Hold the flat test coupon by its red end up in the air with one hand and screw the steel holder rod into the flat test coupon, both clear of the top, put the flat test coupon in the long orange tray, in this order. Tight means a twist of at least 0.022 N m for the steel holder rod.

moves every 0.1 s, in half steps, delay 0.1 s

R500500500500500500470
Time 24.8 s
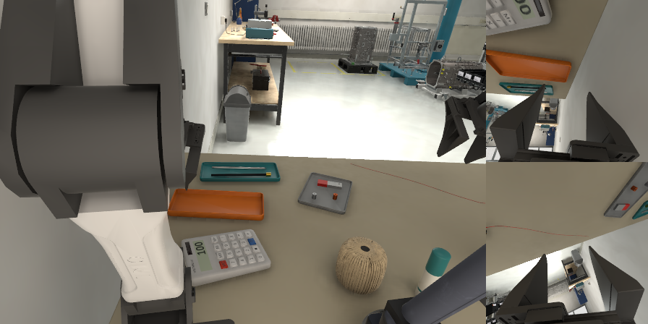C528 R619578406474583549403477487075 L465581381495582556401489507075

R486492510504490498500
R465480525508474494500
R435468544514454490500
R406462557516438488500
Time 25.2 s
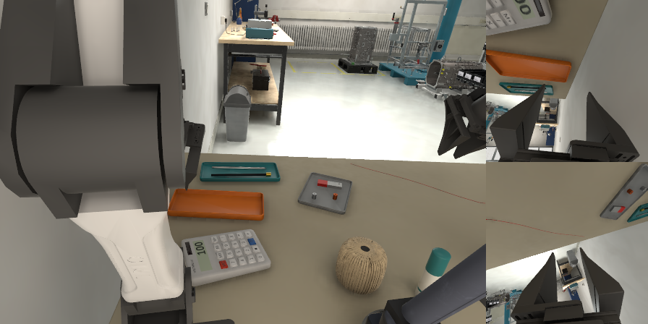C528 R615576408471583548405480477045 L465581381495582556401489507075

R384468557516430486500
R371482552514430486500
R367500540510432486500
R365518534506436486500
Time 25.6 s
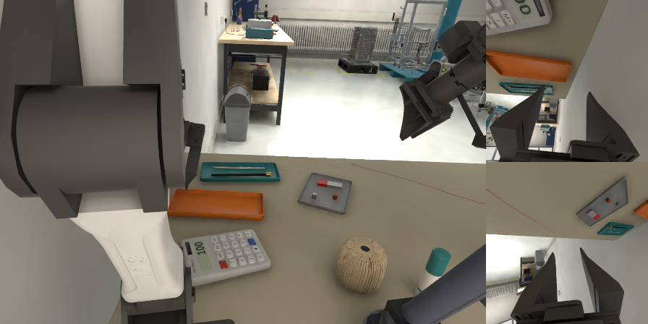C528 R594571418458581540423492436045 L465581381495582556401489507075

R367536526504440486500
R368552514502444486500
R378570504500450488500
R390588499500456490500
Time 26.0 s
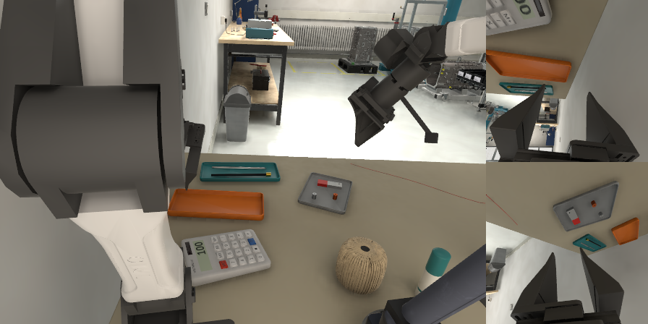C528 R570578422452585524453498412045 L465581381495582556401489507075

R418590498502466492500
R450582497502478496500
R478554497
R490530496
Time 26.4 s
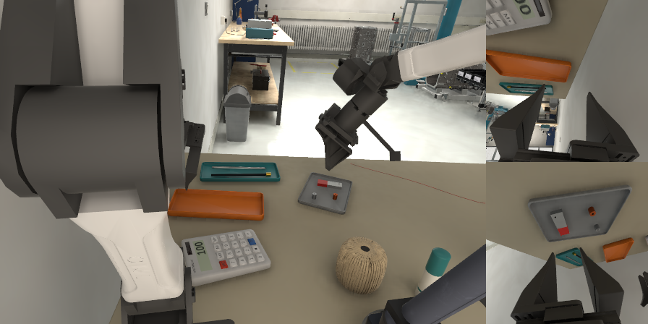C528 R556593422452586515471500404045 L465581381495582556401489507075

hold
hold
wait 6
R500516500498496494491
R500526502500494492500
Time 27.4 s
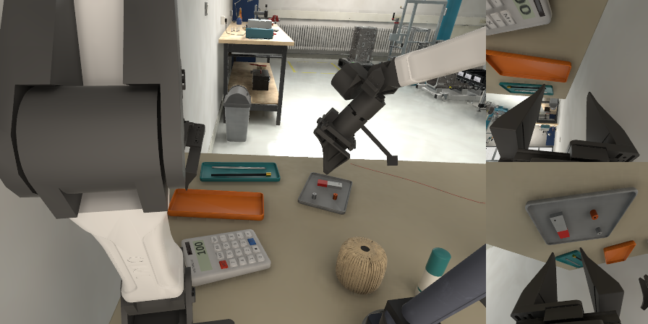C528 R555595422451586515471500404045 L465581381495582556401489507075

R500534504500494492500
R498536506500496492500
R498540504
R498540502
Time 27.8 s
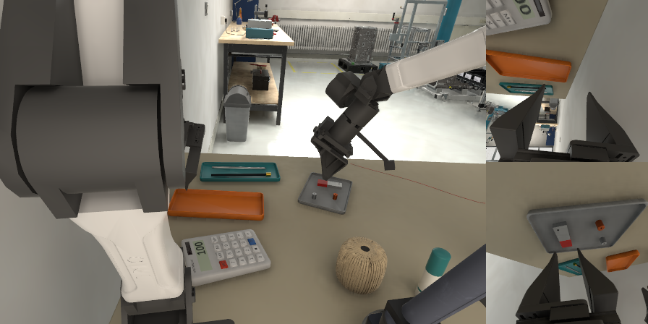C528 R556601422456589513474501403036 L465581381495582556401489507075

R500534502502498500500
R500526500
R498518496
hold
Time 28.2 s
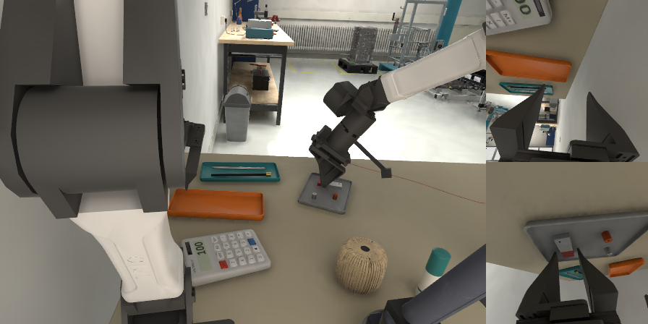C528 R555606423455589513475502403036 L465581381495582556401489507075

hold
R502510498
R502510498498498498464
hold
hold
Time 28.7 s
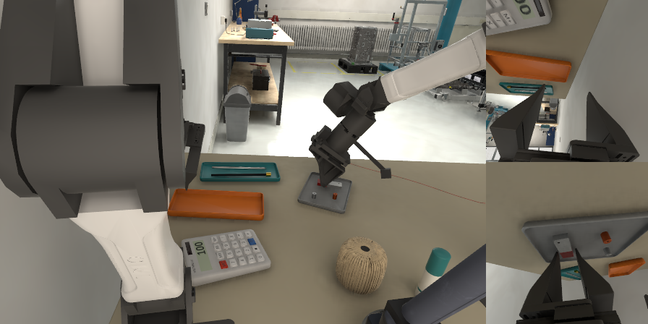C528 R556606423455588513475502403020 L465581381495582556401489507075

hold
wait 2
R502494498
R502478498498498496500
R500462498500486494500
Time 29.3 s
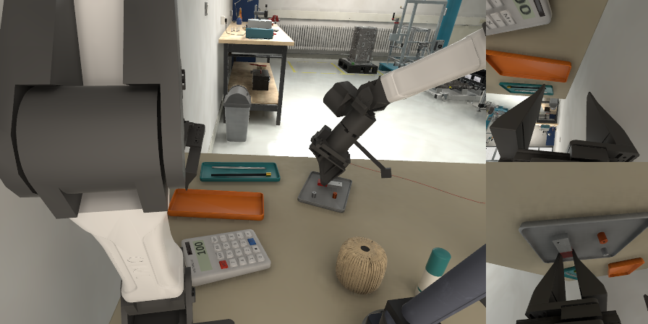C528 R556605423456589513475502403018 L465581381495582556401489507075

R500454500500470494500
R498462500500448492500
R496480496498432492500
R496496494494424492500
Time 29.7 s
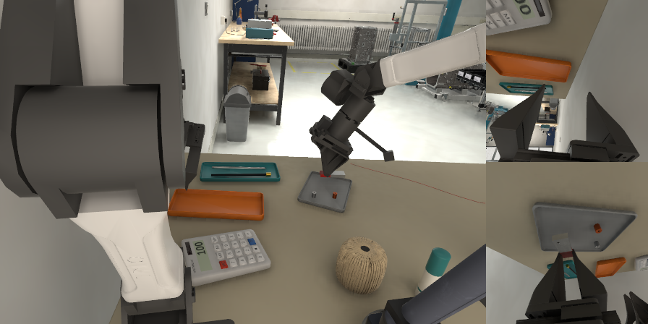C528 R556598423458591502498502400018 L465581381495582556401489507075

R494504490492420496500
R490504488490418504500
R488502484490422508500
R488500486492438510500
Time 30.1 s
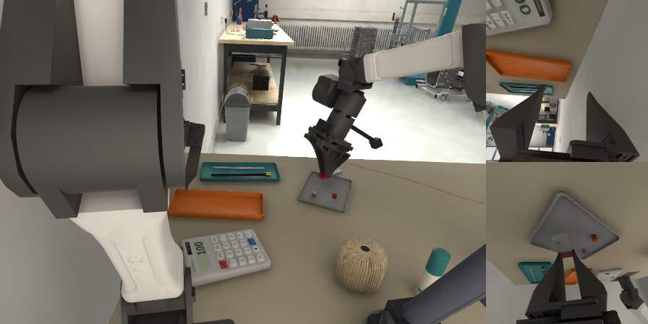C528 R555598420465591477548496412018 L465581381495582556401489507075

R492500492494456510500
R496500496496476508500
R494500498498488504500
hold
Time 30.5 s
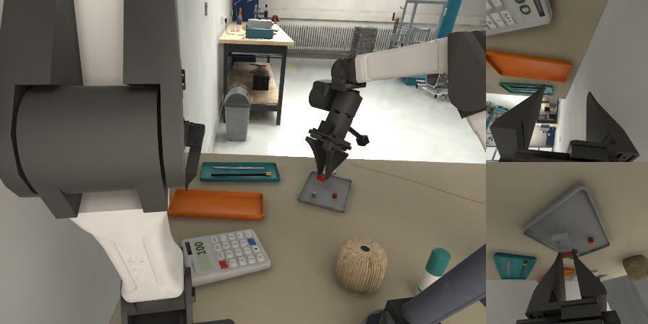C528 R554598418468588465570497428018 L465581381495582556401489507075

R500502504
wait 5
R498516504498500504500
R498530506496500506500
R500542506
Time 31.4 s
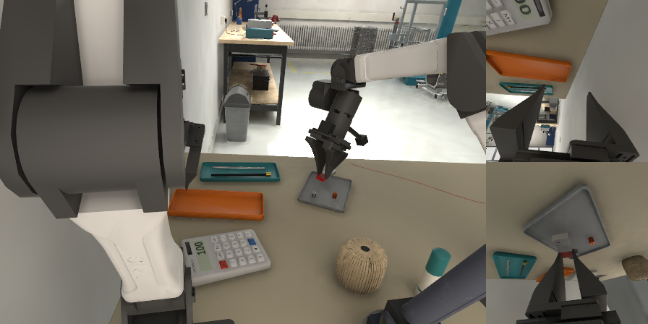C528 R553598419468588465570497429018 L465581381495582556401489507075

R500542502
R500528500
R502514502
hold
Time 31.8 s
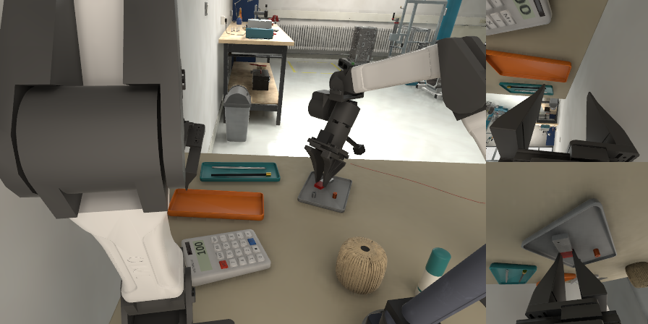C528 R553605420466587464570498429018 L465581381495582556401489507075

hold
R500508500500500502523 L500500500500500500483
hold
hold
hold
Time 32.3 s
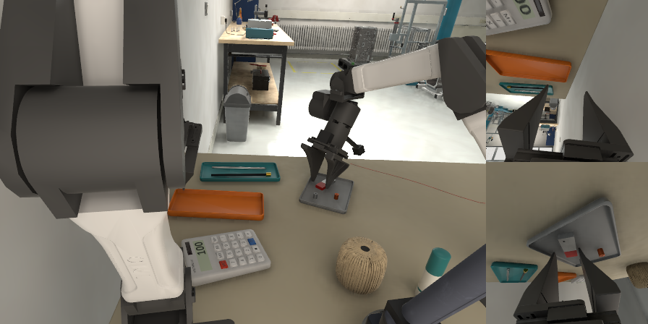C528 R553604420465587465570499428041 L465581381495582556401489507058

R506496500498506494500 L504492506500496496500
R506470504500516488500 L513478518502490488500
R514452506499536476500 L523460533503482478500
R520448497499558462500 L535444547503474468500
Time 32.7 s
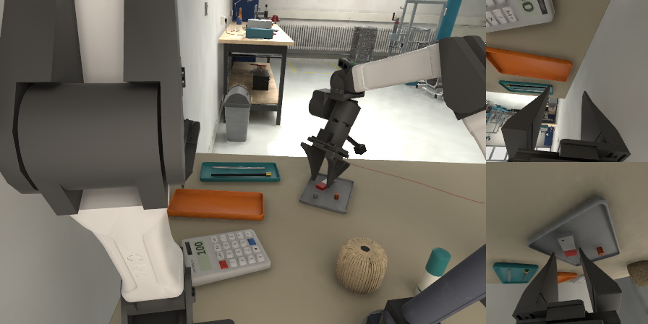C528 R553603420466588465567496426041 L466579382496583556400492504058

R526454485499574454500 L544436555501468462500
R527460477501580452500 L546436559499466458500
R525466475505584454500 L548440559495464456500
R519472475507584456500 L550448561491464456500
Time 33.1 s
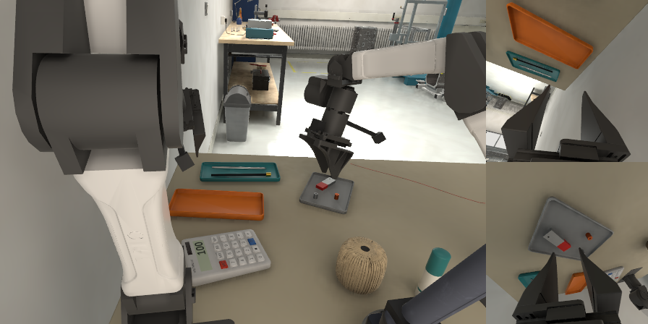C528 R558596418479595476527482405041 L473568392504582558402515485058

R513476476511586460500 L552456565485464454500
R509478476515586464500 L552464569481462455500
R505484476519588465500 L550476573477460455500
R501488476523588467500 L552490577473460457500
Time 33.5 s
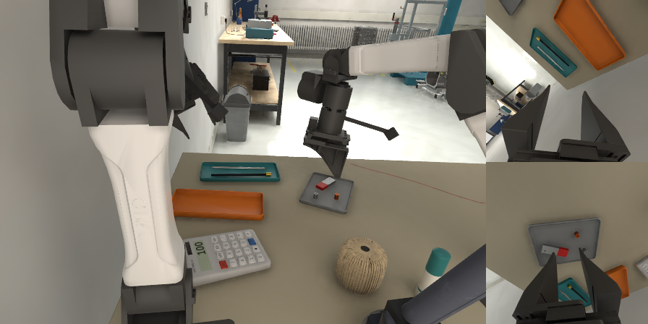C528 R561592414496599489468488406041 L482560404514583553417539461058

R497492478527588471500 L550508579467460459500
R495494482531588477500 L546526577463460461500
R492496486533588481500 L542542573461460465500
R488496494538586485500 L540554565461462469500
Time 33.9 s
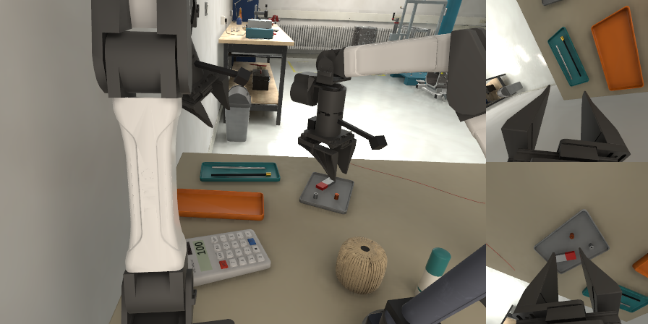C528 R561591410513599503422512439041 L491560419525587542443548434058

R484498500544584489500 L540562561461464473500
R484502504548582491500 L538568555461466475500
R484502508550582495500 L533574551461468477500
R482502517552580501500 L531578545461468479500
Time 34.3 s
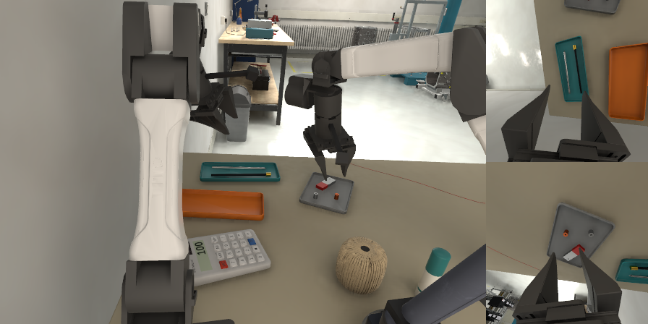C528 R558592410527595518404528494041 L498571431532590528469538413058

R483502523556578506500 L529584537463470483500
R483502529560574510500 L527588529466472487500
R485502528556566510500 L523582521472478491500
R487506524544550511500 L514566512480484493500
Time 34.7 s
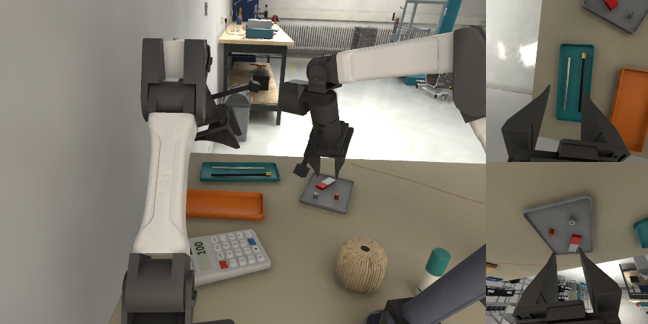C528 R555593414538586534416518551041 L503585439539591515491520402058

R490508516530530507500 L508544502
R496506508514514504500 L506522500
R500502502 L504512498
hold
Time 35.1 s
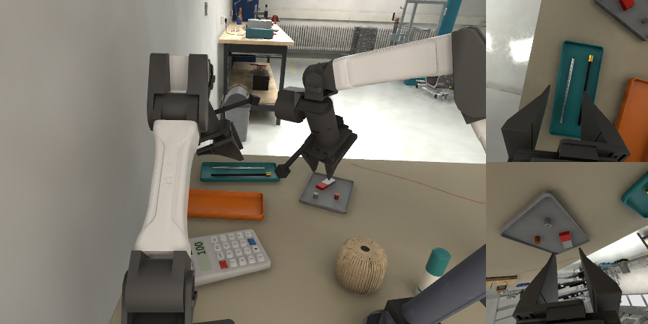C528 R553594417543580542430500571041 L505594440540591510499512401058

hold
hold
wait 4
R502506502504500492492 L506512500502500498460
R506514506506498484500 L510520500506498498460
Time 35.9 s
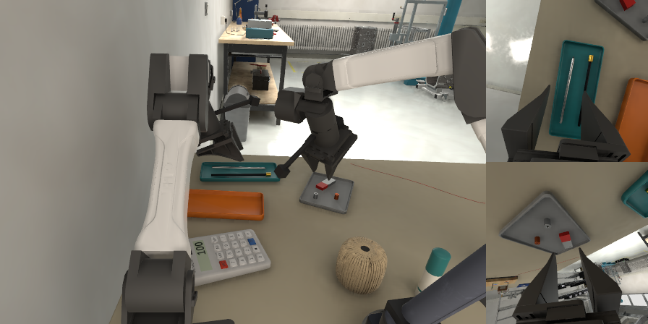C528 R553594417543580542430500571041 L505594440540591510499512401058

R508526508507498480500 L510528498508498500465
R508534508507498482500 L508528498508500500500
R504538506506500488500 L504526502508500500500
R504538502502500492500 L502524502
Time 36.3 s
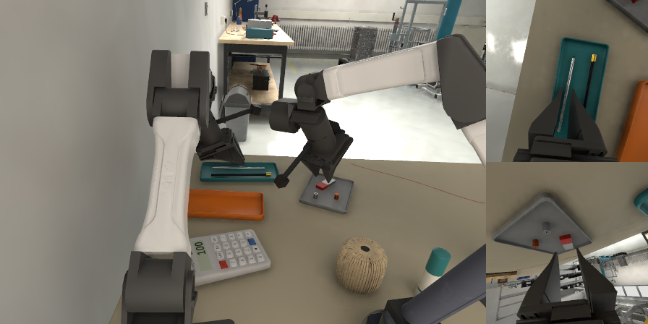C528 R555598418550574545430505571033 L506600440541591513499514401016

R502534500 L502520502
R502528498 L500512502
L498512498
hold
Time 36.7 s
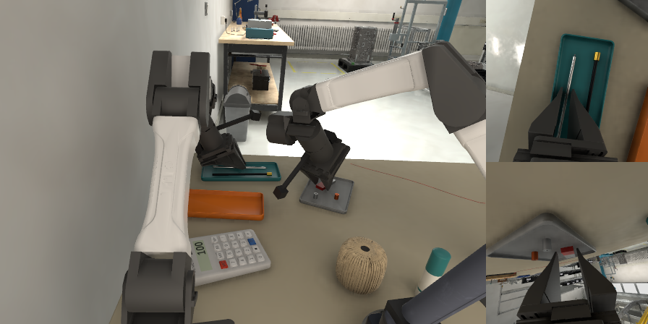C528 R555603419553572546430506571033 L506604441542589515500517401016

L496514496
hold
R500512498500500500466 L496514496498500504484
hold
hold
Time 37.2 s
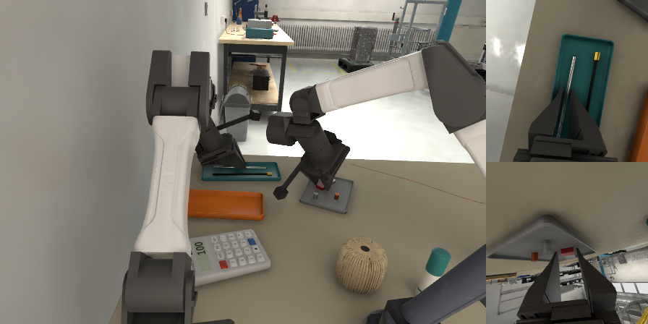C528 R555603419553572546430506571032 L506604441543589516500518402007

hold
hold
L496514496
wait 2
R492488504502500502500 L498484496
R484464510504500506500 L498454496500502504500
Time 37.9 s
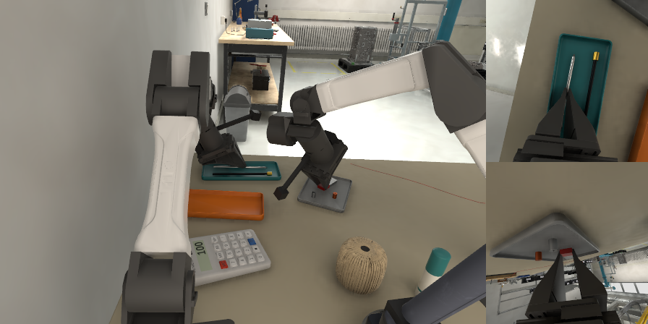C528 R555603419553572546430506571018 L507603441543589516499518402005

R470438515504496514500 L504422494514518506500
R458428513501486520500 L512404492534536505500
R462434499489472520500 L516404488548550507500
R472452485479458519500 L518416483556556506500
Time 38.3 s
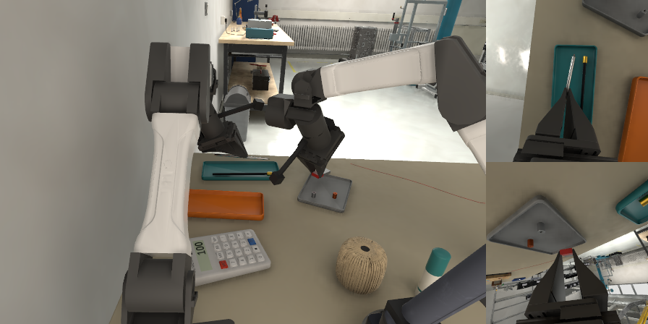C528 R551594421545575548426501567020 L508592439543588518485527405005

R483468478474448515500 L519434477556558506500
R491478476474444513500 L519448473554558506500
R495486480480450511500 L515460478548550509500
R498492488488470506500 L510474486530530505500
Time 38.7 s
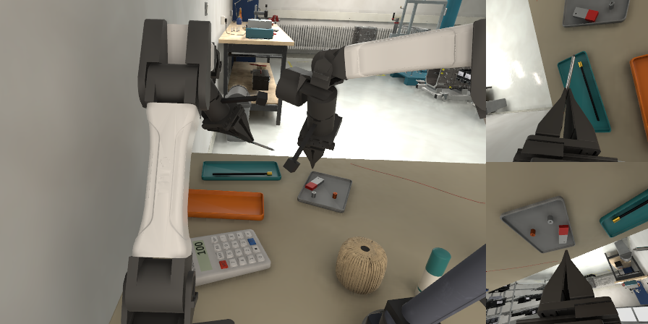C528 R547589417521586545408502539000 L511581435548582532452555432005

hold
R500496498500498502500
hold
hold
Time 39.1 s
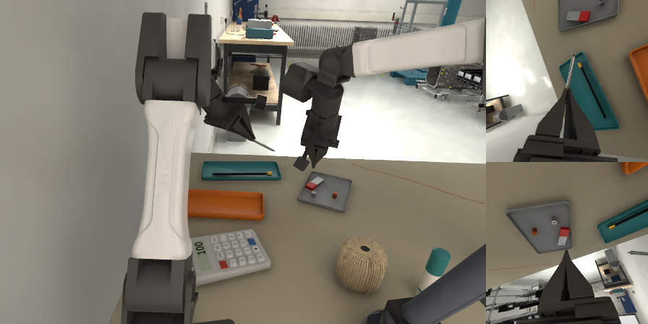C528 R547588415516588544405502531000 L511579434549580534445559440005

R498500500500500500500 L500500500500500500500
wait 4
R504504506504510496529 L496498500
R508508512508520492500 L488498498
R517514522514532486500 L482498497
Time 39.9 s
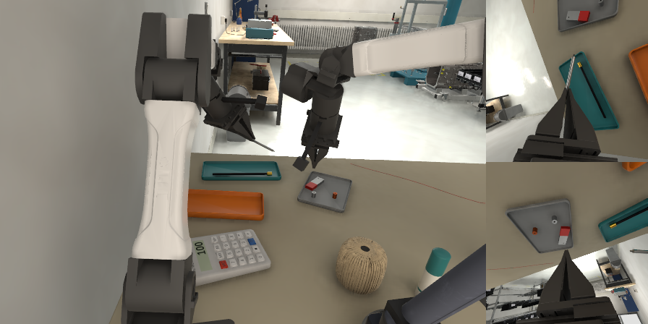C528 R547588416519587545406503534011 L510580434549580534445559440005

R519518525519538481500 L474498495
R521524529523540479500 L470498495
R519526529525536481500 L472496493
R515528524522528485500 L478494495
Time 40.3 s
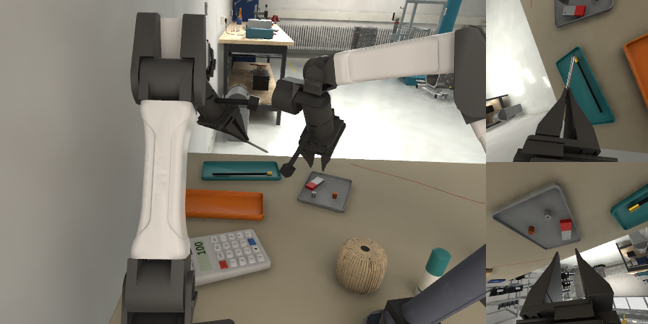C528 R551592421539578548417507556029 L506580433549581534445558440005

R508526516516516492500 L484494494
R504518508508508496500
hold
hold
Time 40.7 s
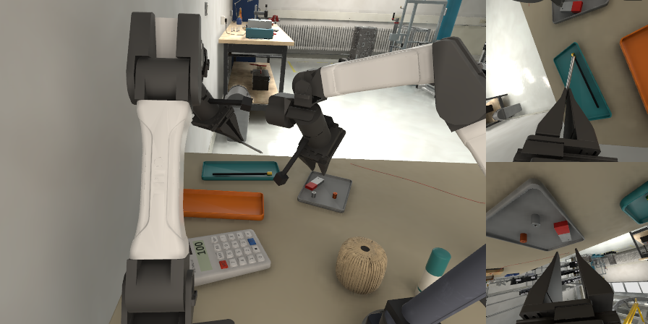C528 R553595423548572550424505565029 L503580432549581534445558440005

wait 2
L500490498
hold
L500490498
hold
R498514498
R496532494498500496500
R498544492496500494500
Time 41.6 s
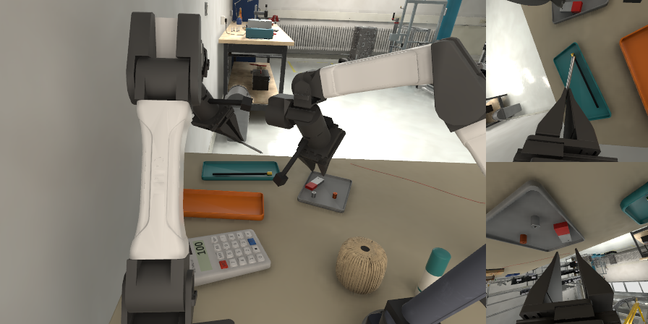C528 R553596423548572550424505565029 L503581432549581533445558439005

R498544492
R498532488
R493520478498500498500
R489512470
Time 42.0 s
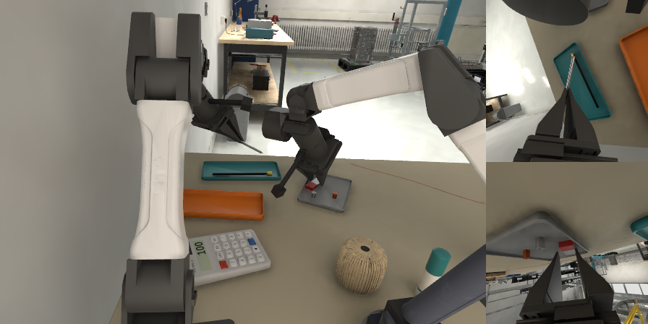C528 R552602422550571549424508565029 L503581432549581533445558439005

R485510468
R487510472
hold
R500508490
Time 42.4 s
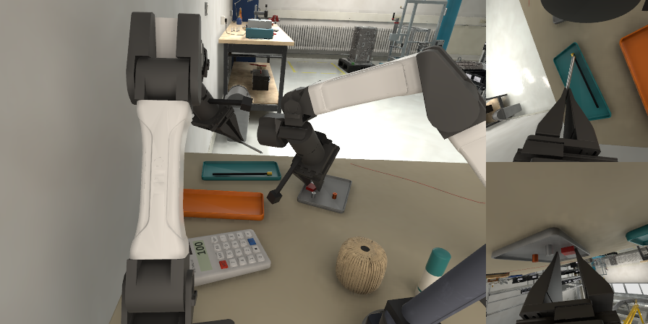C528 R550603417550571549424508565029 L503581432549581533445558439005

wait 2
R498508490
R494508486498498498500
R494508488
hold
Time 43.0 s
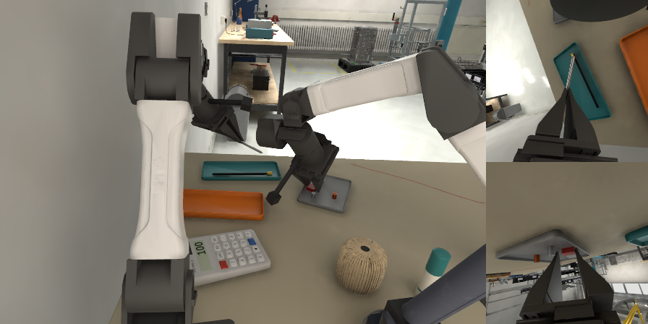C528 R549603416550571550424508565029 L503581432549581533445558439005

hold
R500508494496500498471
hold
hold
hold
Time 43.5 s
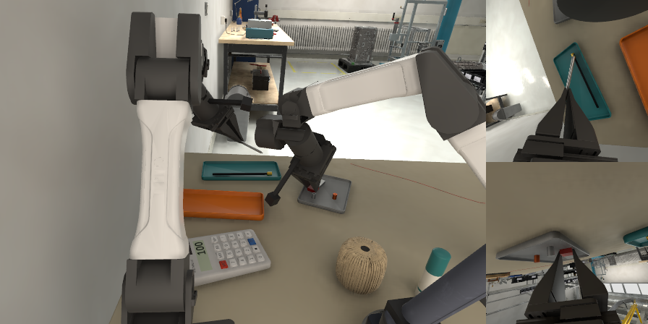C528 R549603416550571550424509564019 L503581432549581533445558439005

hold
hold
R498478492496486500500 L508484494514512502500
R496450490494470502500 L518476489528526505500
R498432484486450506500 L524468485542540511500
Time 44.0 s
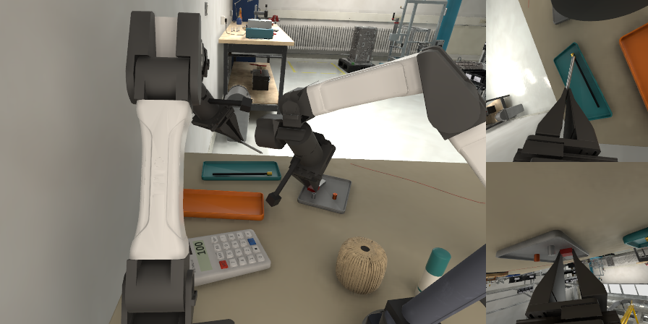C528 R548602415548572551421510560018 L504580432549580535442560444005

R497430480478434511500 L533464481550548515500
R497446474472424513500 L539464477556552516500
R501466474472422513500 L539464475559552518500
R505480478474422513500 L539462477561552518500
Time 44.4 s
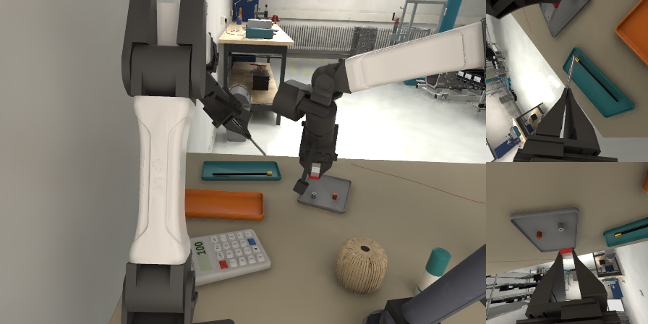C528 R548591411520582554403510521018 L509575428553573543425564484005

R507486480480420515500 L539462477561550518500
R504482484488418516500 L539462477561550520500
R502476486497418518500 L541462475563548520500
R498472492507418520500 L543460475563548520500
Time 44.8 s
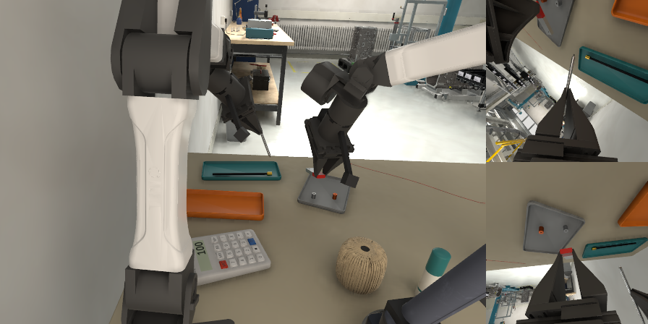C528 R549589407486588545405501469018 L516569424559562551420550532005

R496472494515420522500 L547460471565546520500
R496470496521420521500 L555456466565544522500
R496470496527424519500 L561456460563540520500
R496472498527438517500 L561464462550532515500
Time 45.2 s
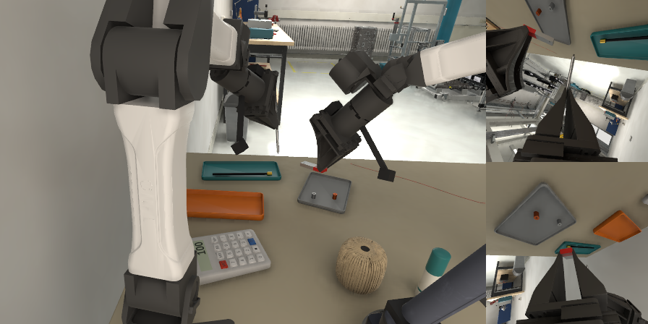C528 R548585406454581536433495426018 L525562419567550555429519568005

R498478498520456513500 L551474467536520509500
R498484500512476510500 L531484479
L514490490
L506492498504502500500
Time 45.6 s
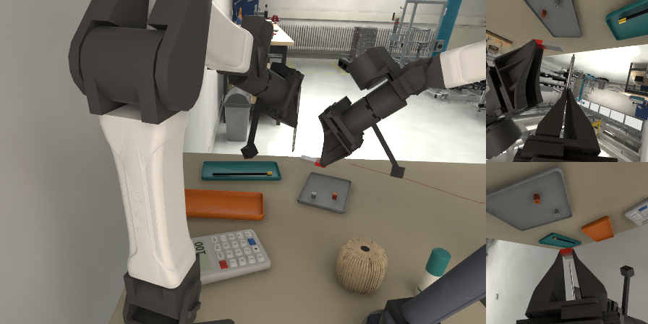C528 R548582405440574530455500411018 L533559413571543556437501578005

L502492500
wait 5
L506490496
L510490490506502500500
L514490484
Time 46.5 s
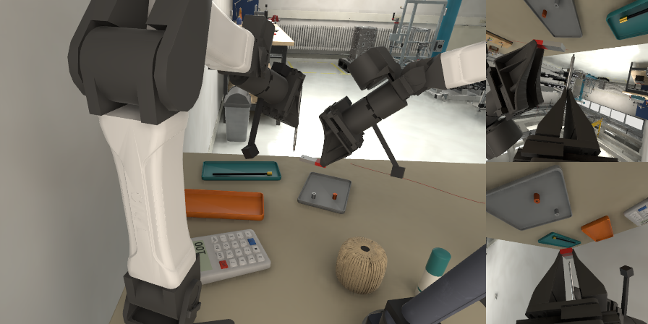C528 R548582405440574530455500411018 L534559413571543556438501578005

L515492482506502500500
L519490481506502500500
L519490481506502502500
L518490483506502500500
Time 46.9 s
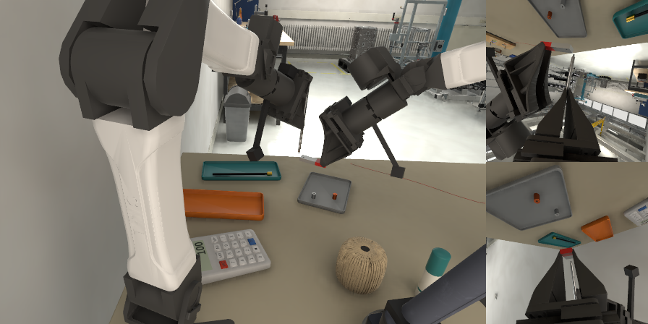C528 R548582405440574530455500411018 L537558409571543556439499579005

L512490488
L508492492
hold
hold
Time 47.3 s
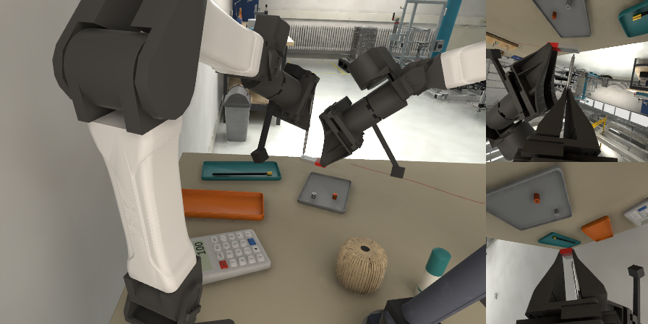C528 R548582405440574530455500411018 L539558407571542556439497579005

hold
L500492500
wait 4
L502500500502500500500
L504506502500500502500
L504510504498500502500
L504514504
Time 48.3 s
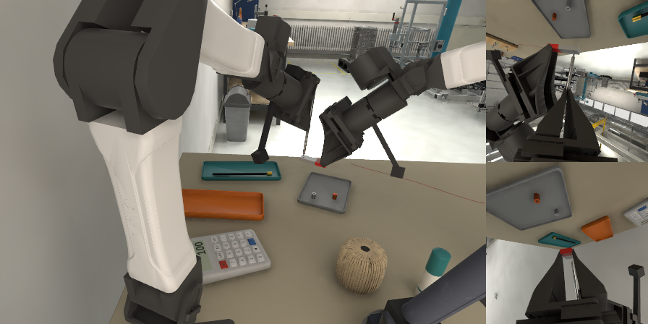C528 R548582405440574530455500411018 L539559407571543556439497579005

L504510504498502500500
hold
hold
R500494500502498502500
hold
L504502502500500500500
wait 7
R500494506502486502500 L502502504500506500500
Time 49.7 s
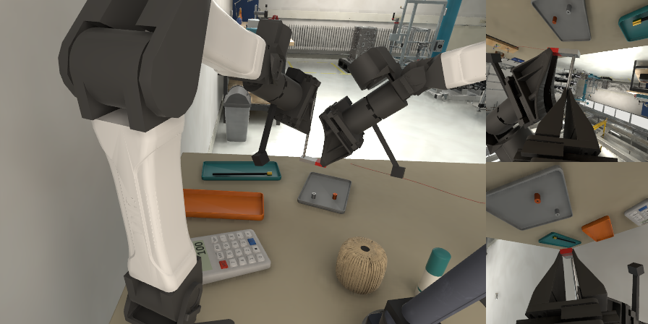C528 R548582405440574531455500411018 L539560407571544555440498580005

R502494510502472502500 L502502504500512500500
R499494518502456502500 L502500502500520500500
R497494522502444502500 L500500502500524500500
R495494526502438504500 L500498502500526500500
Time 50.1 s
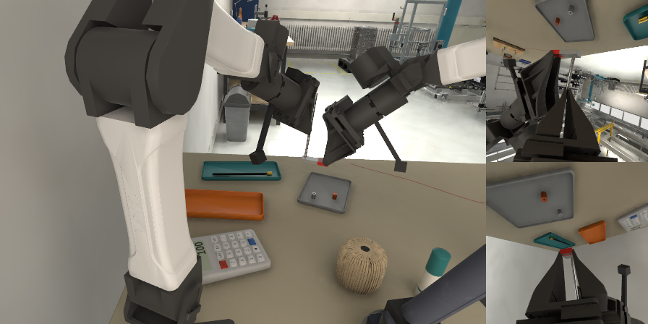C528 R549582407435574519472499404018 L539560408576544549447498585005

R495494524502438504500 L502500500500526500500
R495496524502438502500 L502500498500528500500
R493496524502440502500 L502500498500528500500
R493498522504450502500 L502500500500522500500
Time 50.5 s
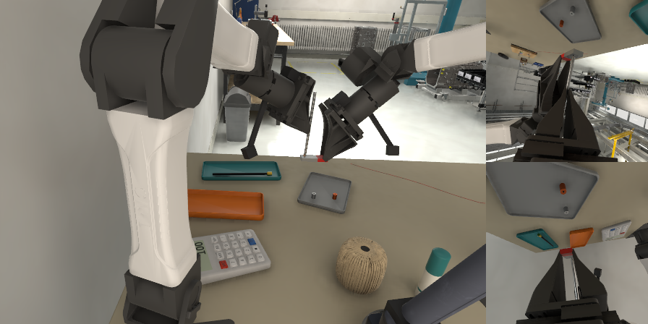C528 R548581411432573492511499401018 L539560408583544536461498592005

R495500518504464502500 L504500498500516500500
R496500512502480500500 L504498498498510500500
L502498498
hold
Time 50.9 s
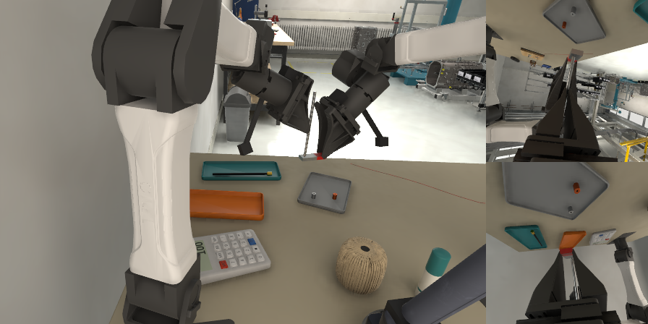C528 R548581413435573478531499405018 L539560408585544528470497595005

hold
L504500498498502500523
hold
hold
hold
